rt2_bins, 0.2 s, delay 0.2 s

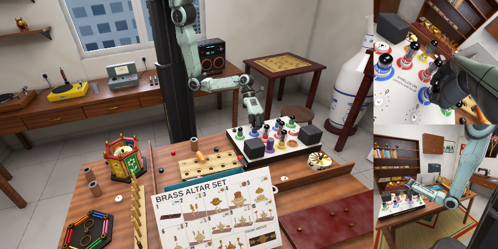R 574 97 119, 5 -6 -100, 89 -44 7, 21, tips 18 37 148, 32 76 150, 7 79 149, -13 51 67. Base. Camera 1174 -711 818, -71 42 -56, 56 82 -10

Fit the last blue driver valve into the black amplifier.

0 128 125 138 129 129 126 185 128 121 128 128 133 128 128 133 128 128 128 131 128 128 128
